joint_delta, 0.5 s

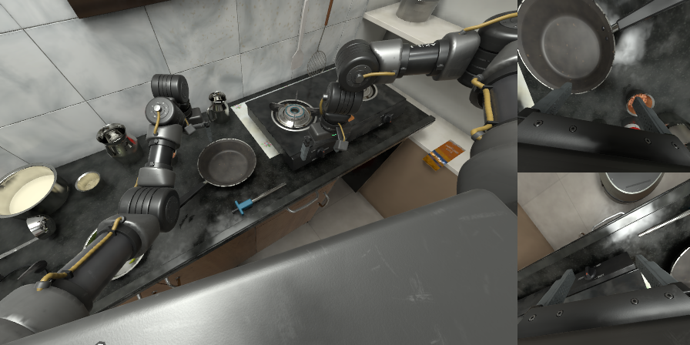R joints 94 50 -107 117 -76 -4 156, 449 -334 153, 0 0 -100, 0 100 0, 110. L joints 45 -14 -13 67 -2 -114 20, 630 63 138, 0 0 -100, 0 100 0, 110. Torso joints 819. Base. Head -17 58. Camera 116 -21 681, 51 -15 -85, -29 -96 0

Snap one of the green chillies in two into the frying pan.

R500499500501499500502500 L502529455525489515516500 B500500500
